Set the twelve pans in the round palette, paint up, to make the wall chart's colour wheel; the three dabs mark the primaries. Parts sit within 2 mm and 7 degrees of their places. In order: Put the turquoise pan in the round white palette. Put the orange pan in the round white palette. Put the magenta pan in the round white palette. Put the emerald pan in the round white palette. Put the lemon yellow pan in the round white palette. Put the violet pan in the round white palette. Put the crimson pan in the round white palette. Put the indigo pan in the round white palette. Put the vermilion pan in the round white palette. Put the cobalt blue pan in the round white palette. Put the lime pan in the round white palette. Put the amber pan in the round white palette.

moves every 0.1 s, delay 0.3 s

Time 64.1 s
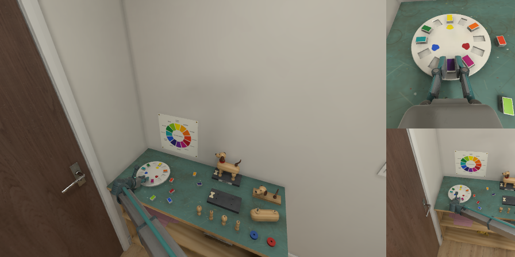C530 R421712447534554577592500460019e417675384

R500502500
hold
hold
R500501500499501499512
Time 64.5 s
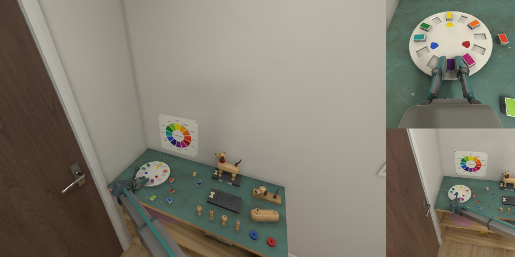C530 R421713447533554577592500460019e418676384

hold
hold
R500499500500500500500
hold
hold
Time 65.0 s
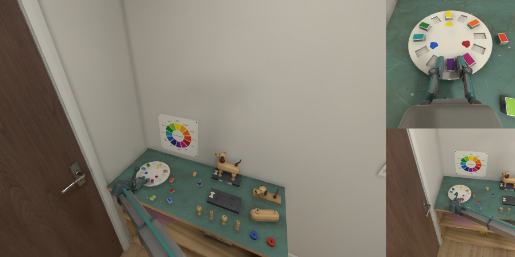C530 R421713447535554576591499459031e417677385

hold
R500492500501500501500
R503484499
R514475494502503502500
R528472488502506502505
